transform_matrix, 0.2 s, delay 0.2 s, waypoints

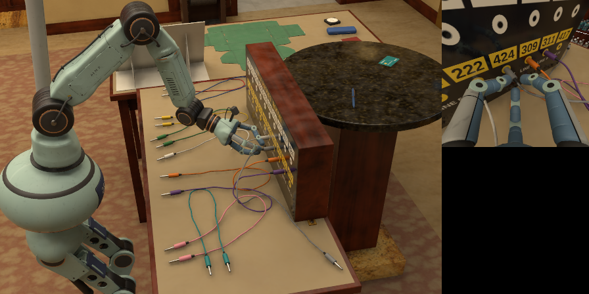R 588 -78 106, 79 -50 -35, -61 -63 -48, 19, tips 0 -16 147, 16 9 147, -15 9 147. Base. Camera 280 -1403 1085, 11 80 -58, 98 -17 -4
matrix: -0.018 -0.611 0.791 0.588 -0.589 -0.633 -0.502 -0.078 0.808 -0.475 -0.349 0.106; gripper: 0.019; thumb: 0.000 -0.016 0.147; index: 0.016 0.009 0.147; middle: -0.015 0.009 0.147
base: 0.000 0.000 0.000

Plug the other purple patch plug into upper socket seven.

matrix: -0.148 -0.783 0.603 0.532 -0.689 -0.356 -0.631 -0.063 0.709 -0.510 -0.487 0.124; gripper: 0.016; index: 0.014 0.008 0.147; middle: -0.014 0.008 0.146
